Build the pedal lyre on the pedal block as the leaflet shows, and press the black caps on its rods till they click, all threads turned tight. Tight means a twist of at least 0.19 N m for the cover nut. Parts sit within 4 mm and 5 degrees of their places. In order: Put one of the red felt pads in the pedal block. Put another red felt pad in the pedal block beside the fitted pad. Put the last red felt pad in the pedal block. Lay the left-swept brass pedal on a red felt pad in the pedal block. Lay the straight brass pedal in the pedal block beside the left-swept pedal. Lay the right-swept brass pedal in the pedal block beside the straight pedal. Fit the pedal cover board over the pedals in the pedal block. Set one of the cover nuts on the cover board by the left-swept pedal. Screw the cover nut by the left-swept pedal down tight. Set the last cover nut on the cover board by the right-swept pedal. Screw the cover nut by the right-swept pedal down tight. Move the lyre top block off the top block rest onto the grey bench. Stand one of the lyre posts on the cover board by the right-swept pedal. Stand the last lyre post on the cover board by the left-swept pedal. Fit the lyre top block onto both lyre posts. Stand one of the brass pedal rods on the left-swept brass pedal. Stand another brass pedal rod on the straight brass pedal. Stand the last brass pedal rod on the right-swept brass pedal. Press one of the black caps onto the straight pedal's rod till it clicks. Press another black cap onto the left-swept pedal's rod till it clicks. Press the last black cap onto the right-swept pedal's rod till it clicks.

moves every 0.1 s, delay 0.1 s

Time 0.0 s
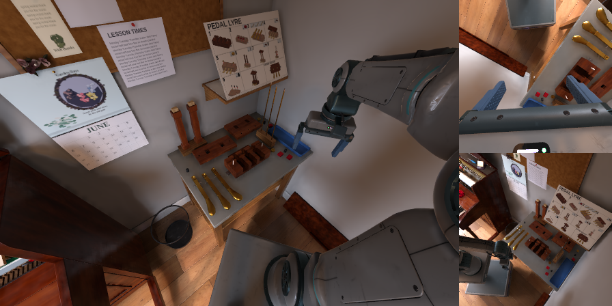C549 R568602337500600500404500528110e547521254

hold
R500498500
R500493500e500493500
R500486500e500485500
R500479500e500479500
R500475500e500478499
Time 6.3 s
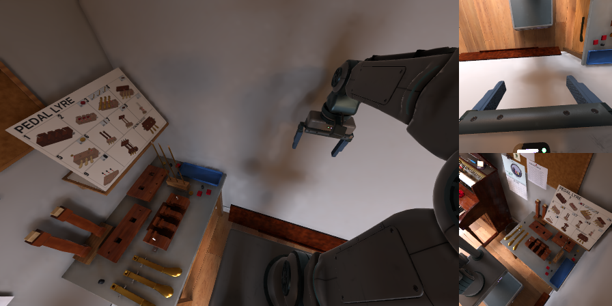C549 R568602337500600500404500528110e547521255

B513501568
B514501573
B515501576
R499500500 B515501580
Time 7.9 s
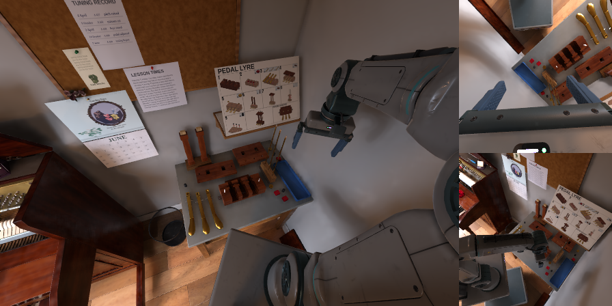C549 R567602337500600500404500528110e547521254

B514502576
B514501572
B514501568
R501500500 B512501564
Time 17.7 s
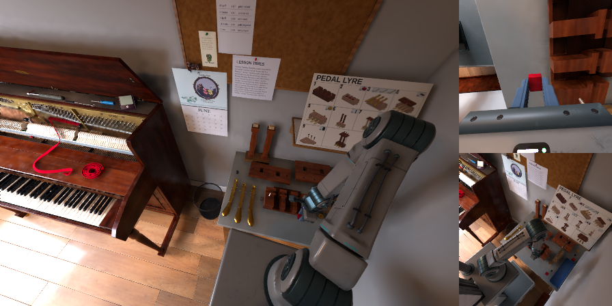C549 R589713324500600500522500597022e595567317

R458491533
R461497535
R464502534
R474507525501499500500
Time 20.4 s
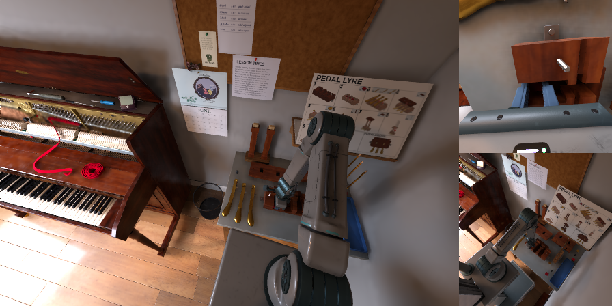C549 R566727343500600500522500598022e571580336

hold
hold
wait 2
R500492500
R500484500
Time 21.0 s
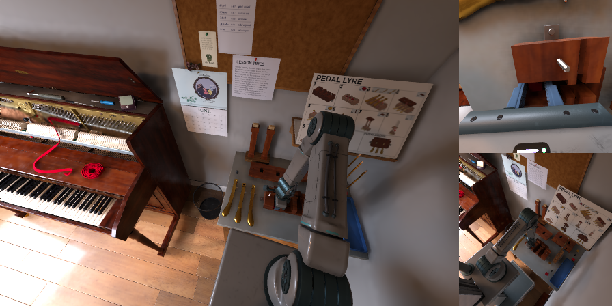C549 R566727343500600500522500598032e571580336

R500476500
R502473498
R510473493
R521476486500499500500
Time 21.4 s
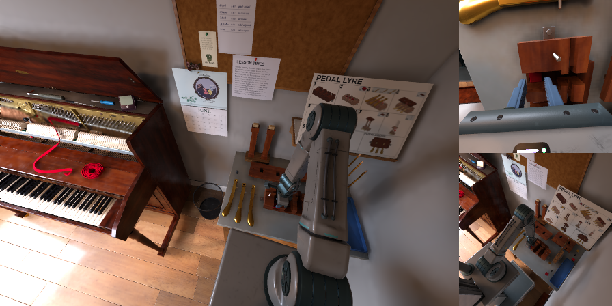C549 R567717342500600500522500598032e567572333

R534484479500498500500
R542493474500498500503
R545499471499498500500
R545502471499497500500
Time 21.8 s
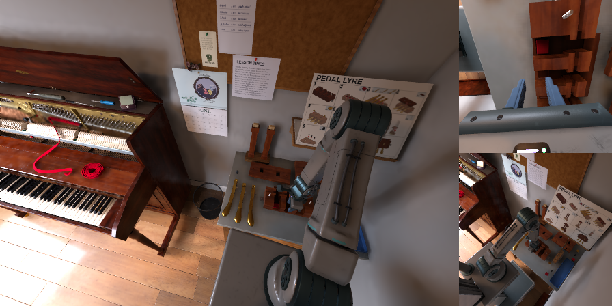C549 R581711333500600500519500598035e577565325

R545503471
R546503471500498500503
R546502471500498500500
R546502471500497500500
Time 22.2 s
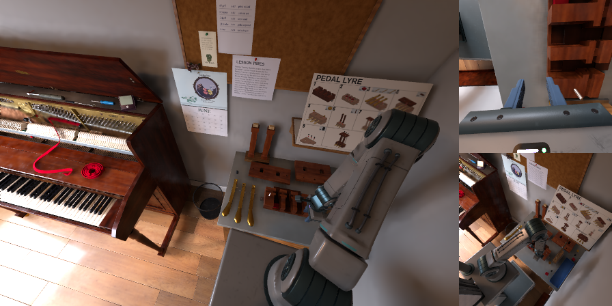C549 R600712322500600500516500599038e595565316

R545502471500497500500
R545503471500498500500
R543505473500498499500
R539507475500498500500
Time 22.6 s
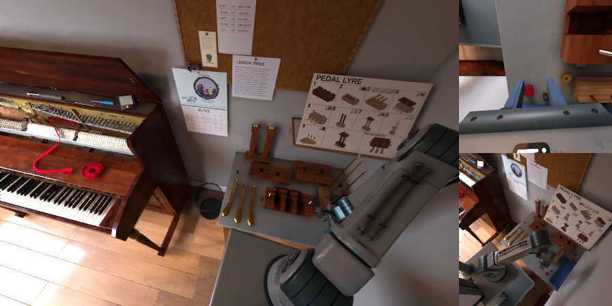C549 R621714308500600500512500599038e611567302

R529510482500498500500
R518510489
R507507496
R502502499
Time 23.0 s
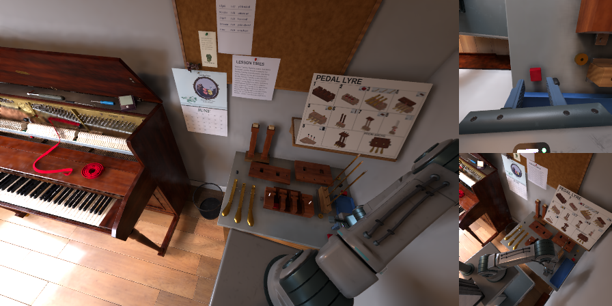C549 R629717303500600500510500599038e616571297

hold
hold
R501509500
R501518500500501500500
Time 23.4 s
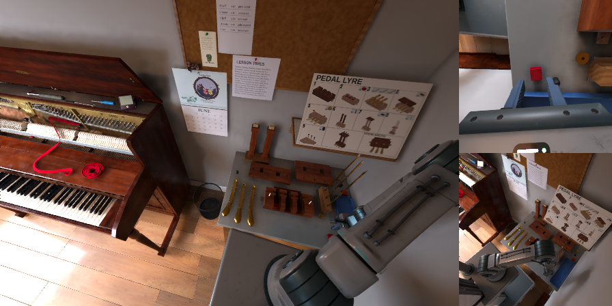C549 R630718303500600500510500599038e617571297

R501525500
R501524501
R500520500
R501514500
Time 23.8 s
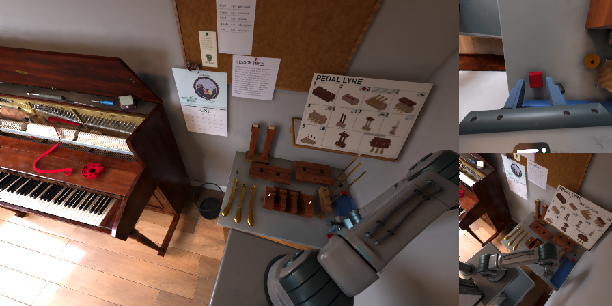C549 R630727303500600500511500599038e621580298

R500508500
hold
R500500500
hold
hold
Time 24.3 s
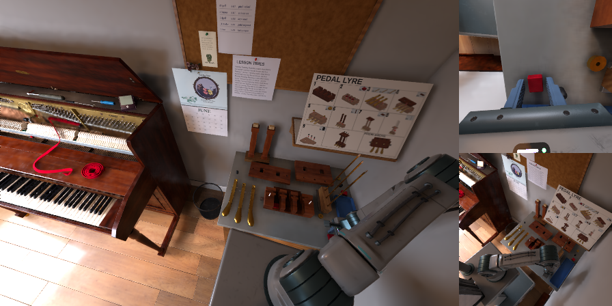C549 R630730303500600500511500599038e623583298

hold
R500500500500500500481
hold
hold
hold
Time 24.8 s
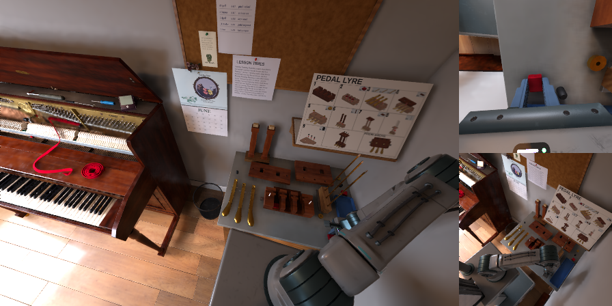C549 R630730303500600500511500599023e623583298

hold
hold
R500491500500500500496
R499482501
R493474505
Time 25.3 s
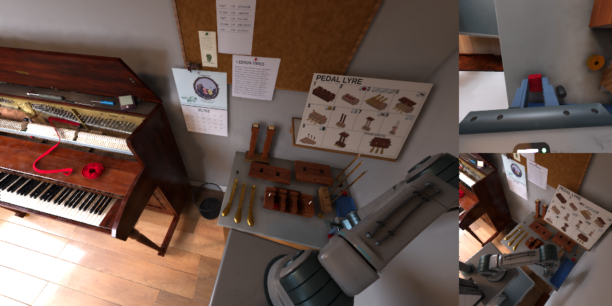C549 R630728303500600500511500599022e622582297

R485472510500501500500
R474474519500502500500
R464479525500502500500
R458484529500503499500
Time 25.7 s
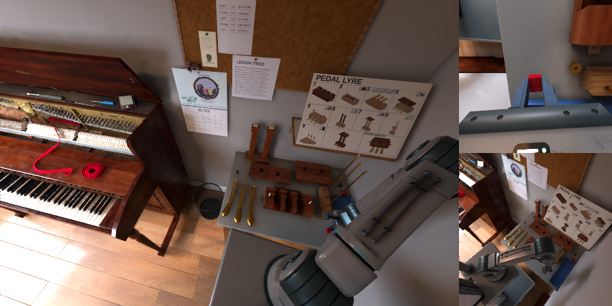C549 R622717309500600500513500599022e615572301

R456487530500503499500
R456489531500503500500
R457489531
R457492532500502500500
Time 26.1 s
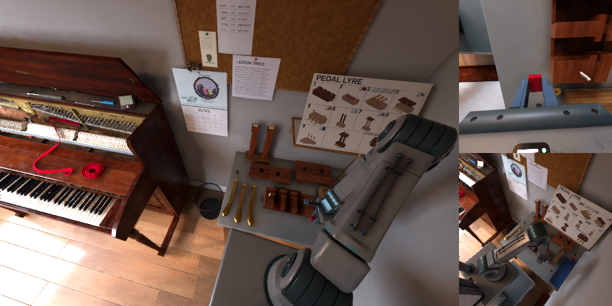C549 R604712321501600500517500599022e600566312

R458495533500503500500
R460499533500503501500
R464502531500502501500
R473507522500502501500
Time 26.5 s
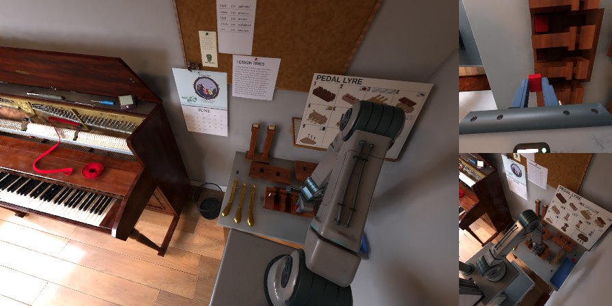C549 R587710334500600500520500598022e582564323

R483509514
R493507506
hold
hold
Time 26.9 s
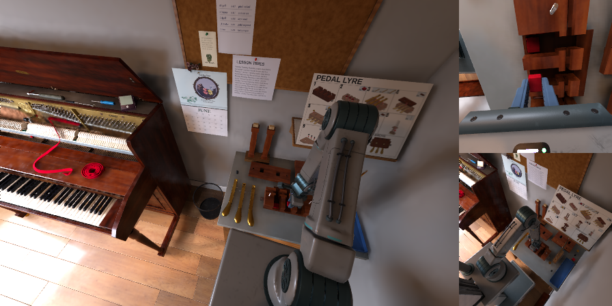C549 R581713339500600500522500598022e573567328

hold
R500509501
R500518501
R500525500500500499500
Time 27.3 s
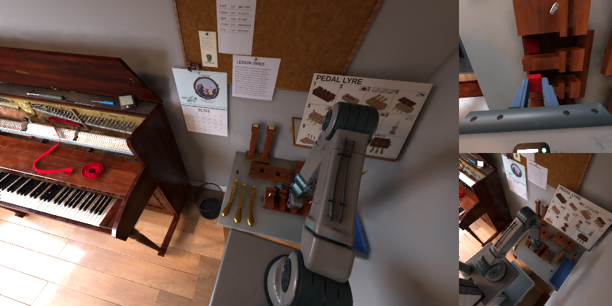C549 R581715340500600500522500598022e575568329

R500526500
R500521500
R500514501
R501508500
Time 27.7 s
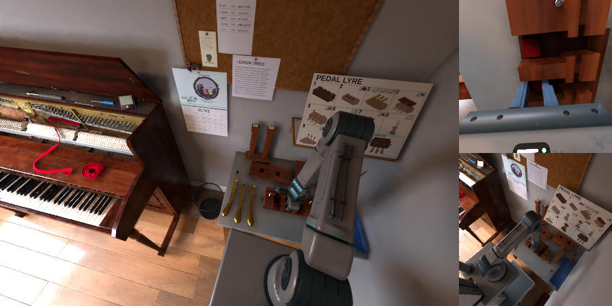C549 R581725339501600500522500598022e580577331

R500506499
R500503500
hold
hold
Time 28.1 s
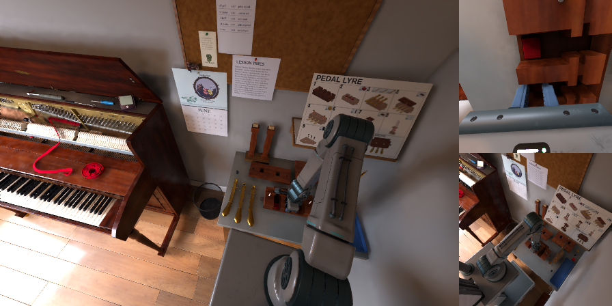C549 R581727339501600500522500598022e582580332

hold
R500500500500500500510
hold
hold
hold
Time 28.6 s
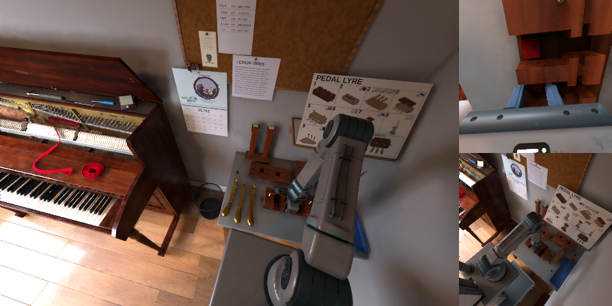C549 R581727339501600500522500598032e582580332

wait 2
R500491500
R500482500
R500475500
R502473498
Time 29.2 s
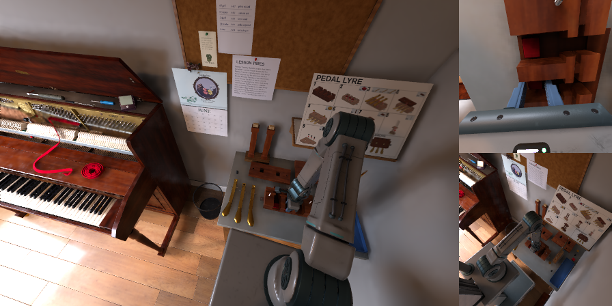C549 R581723340501600500521500598032e580577331

R509475495503496499500
R518479490505491497503
R527487485507487496500
R531493485508485495500
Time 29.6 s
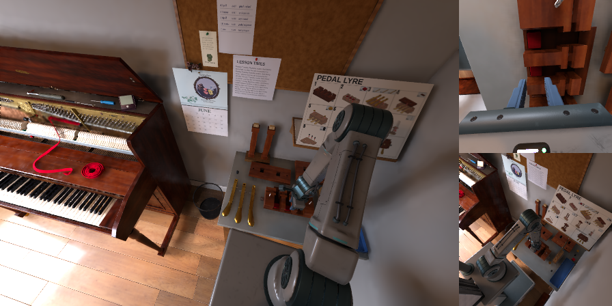C549 R584713337502600504516496599035e582567325

R533498485509485494500
R534499487509485494503
R533501488509485493500
R534502489508485492500
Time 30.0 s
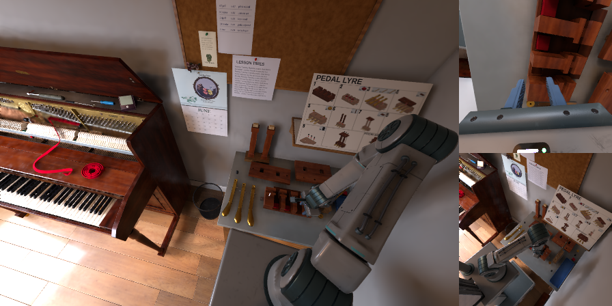C549 R598711332508598517494484598038e603567310

R535502489508485492500
R537502491508485492500
R537503492508485491500
R538503494508486491504
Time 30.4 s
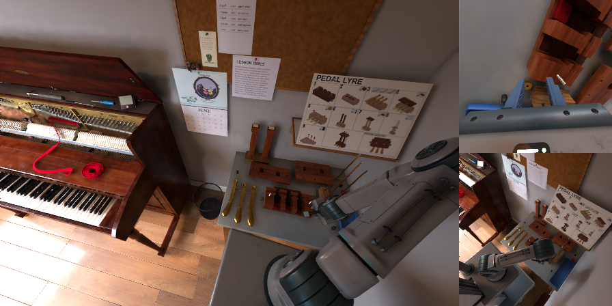C549 R612712327514594530471475592038e617570296

R538502496507486490500
R539502497507486490505e521513466
R537502500507486489500e519514468
R537503501506487489500
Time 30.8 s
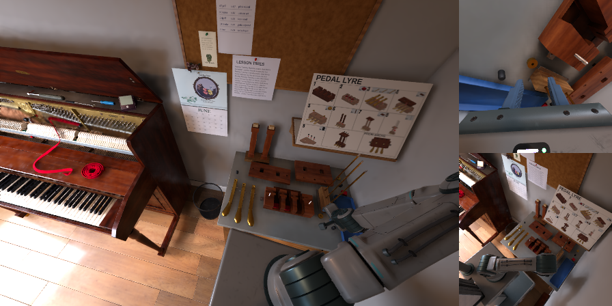C549 R628713326519588543449471581043e627575282

R536503504505487488500
R535503507505487488500
R533502510504487487500
R532502512504488487500
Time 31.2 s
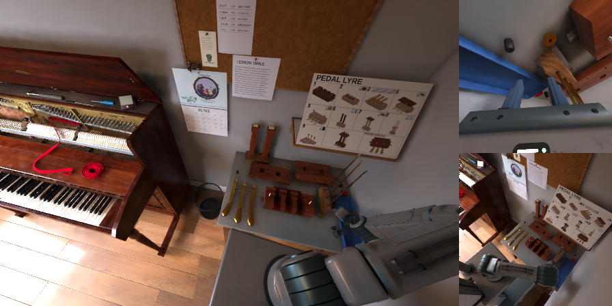C549 R643714327523581554430475567043e632581273

R529503516503488486500
R527503518502488486500
R522502521500489486500
R518502522499490487500
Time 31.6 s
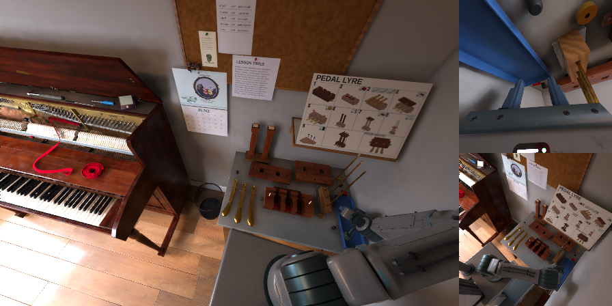C549 R655716333528573562416488553043e634587273

R512502519499493489500
R508501513500495493500
hold
R502499501500499499500
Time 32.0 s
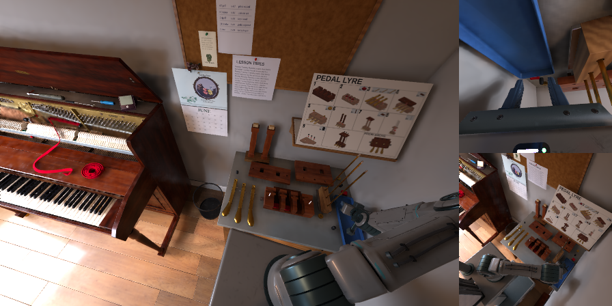C549 R661716341532569565410501543043e633591279

R500500500
hold
hold
hold
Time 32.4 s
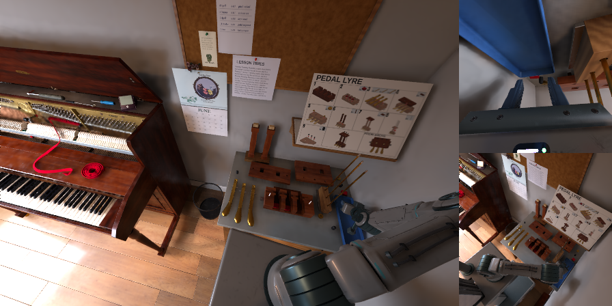C549 R661716341532569565409502542043e633591280

R502502506501498499500
R505503514501496498500
R508504521501495497500
R510502524501495496500
R511503525500496495500
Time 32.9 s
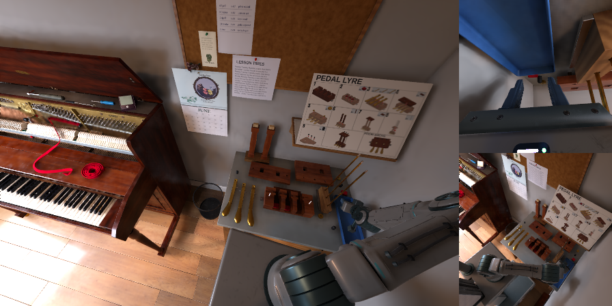C549 R663717346530567567408504538043e634594281

R512505524498498494500
R512508522495501494500
R512510519494504494500
R511510514495505495500
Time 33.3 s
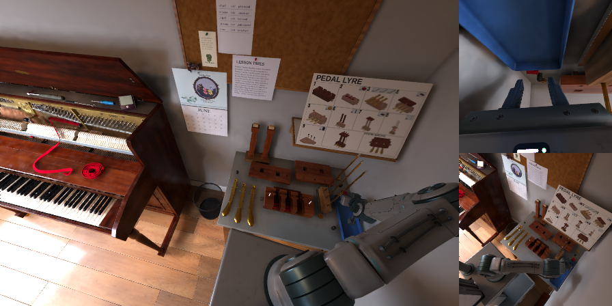C549 R668719356533567567407512535043e631598289

R508509510497504497500
R504506505498503498500
R501503501499501499500
hold
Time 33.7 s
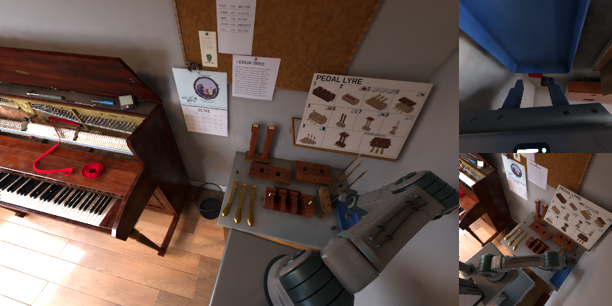C549 R671723361540568561410518539043e627601299

hold
hold
R501501502
R502502503
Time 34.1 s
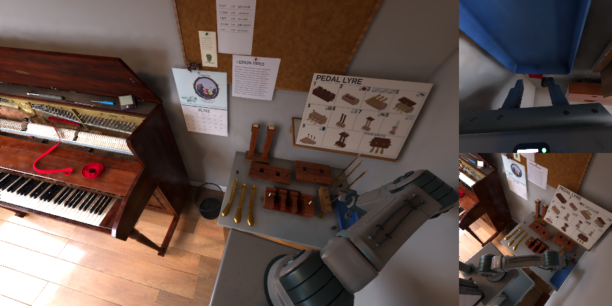C549 R671723361540568561410519539043e627601299

R502504503
R502504503
R502503504
R502503504
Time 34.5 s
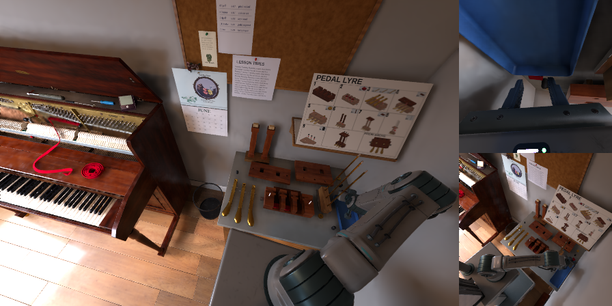C549 R672725362540568561410519539043e627603299

R501504503
R502504503
R503503503
R502503503
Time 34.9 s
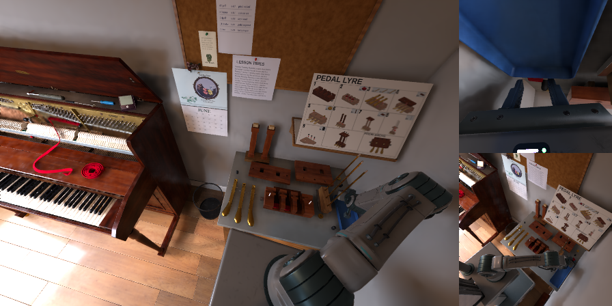C549 R673726363540568561410519539043e627605300

R502504503
R502504504
R502503503
R501502502
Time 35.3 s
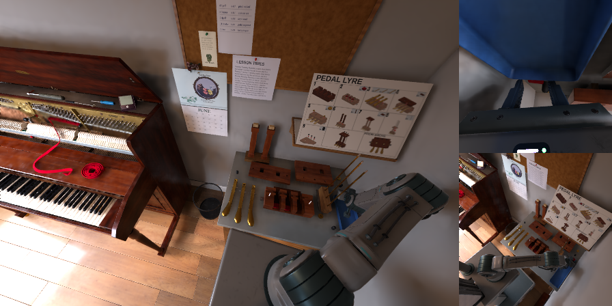C549 R674728365540568561410519539043e627607300

R501501501
hold
hold
hold
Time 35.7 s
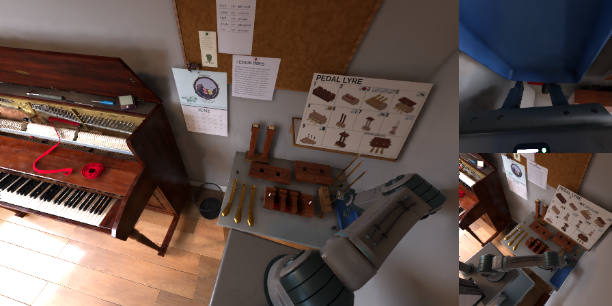C549 R674728365540568561410519539043e627608300

R500500500500500500480
hold
hold
hold
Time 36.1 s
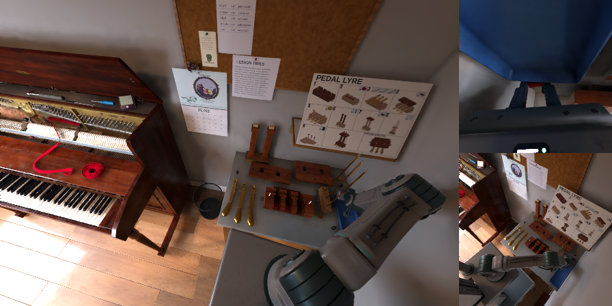C549 R674728365540568561410519539027e627608300

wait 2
R499491499
R497483496
R493479489
R488482482501499501500
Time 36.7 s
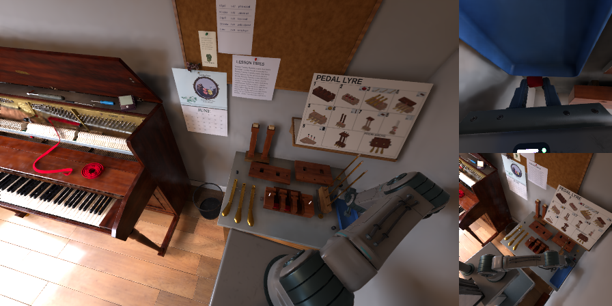C549 R673725365540568561410519539026e627604300

R485484472502497503500
R482487464504495505500
R480490459505493506500
R478493459506492506500
